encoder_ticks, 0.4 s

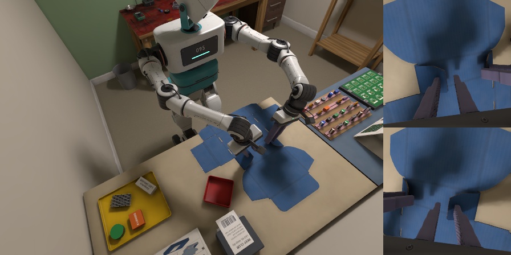R joints 94 8 -96 39 -66 80 -151, 626 -40 53, -1 34 -94, 1 -94 -34, 30. L joints 88 14 -81 45 -81 85 -148, 625 75 52, 0 -33 -94, 1 -94 33, 30. Torso joints 276. Base. Camera 906 -395 824, -56 21 -80, 47 87 -10
3114,2140,958,2496,1293,2955,327,30,3052,2207,1129,2562,1127,3012,359,30,276,0,0,2048

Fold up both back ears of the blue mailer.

3204,2192,919,2632,1252,3033,423,51,3126,2261,1095,2690,1098,3107,450,51,276,0,0,2048
